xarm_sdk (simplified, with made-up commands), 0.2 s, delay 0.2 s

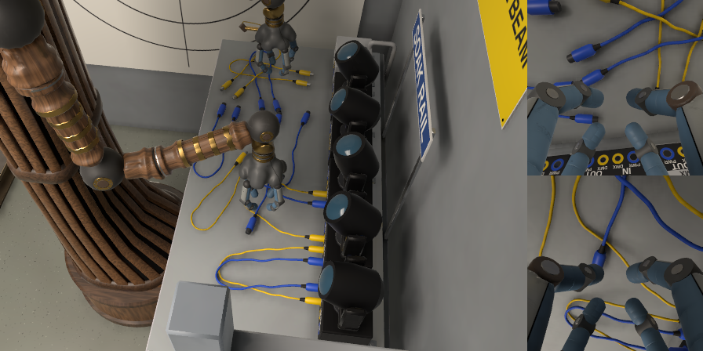R 555 -166 122, 2 -14 -99, 76 -64 10, 43, tips 0 -31 179, 31 0 179, 0 31 179, -31 0 179. L 545 353 158, 9 -2 -100, -58 82 -7, 43, tips 0 32 179, 31 0 178, 0 -31 178, -31 0 179. Base. Camera 632 -955 1391, -5 57 -82, 99 12 2
right.set_servo_cartesian([555.4, -166.3, 122.3, 174.0, 5.4, 49.5])
right.set_gripper_position(188)
right.move_thumb(0.0, -31.4, 178.9)
right.move_index(31.5, -0.1, 178.9)
right.move_middle(-0.1, 31.4, 178.6)
right.move_ring(-31.1, 0.1, 179.1)
left.set_servo_cartesian([545.0, 352.6, 157.8, -176.1, 3.4, -144.6])
left.set_gripper_position(189)
left.move_thumb(0.0, 31.7, 179.0)
left.move_index(31.4, 0.0, 178.5)
left.move_middle(0.0, -31.3, 178.4)
left.move_ring(-31.3, 0.0, 178.7)
base.move(0.0, 0.0, 0.0)

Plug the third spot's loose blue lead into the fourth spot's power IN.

right.set_servo_cartesian([531.9, -174.7, 117.4, 174.1, 5.9, 30.1])
right.set_gripper_position(189)
right.move_index(31.1, -0.3, 178.7)
right.move_middle(-0.1, 31.3, 178.7)
right.move_ring(-31.0, 0.1, 179.1)
left.set_servo_cartesian([544.8, 352.7, 157.8, -176.1, 3.5, -144.6])
left.set_gripper_position(188)
left.move_thumb(0.0, 31.8, 179.0)
left.move_index(31.7, 0.0, 178.6)
left.move_middle(0.0, -31.7, 178.6)
left.move_ring(-32.0, 0.0, 178.5)
base.move(-0.1, 0.0, 0.0)
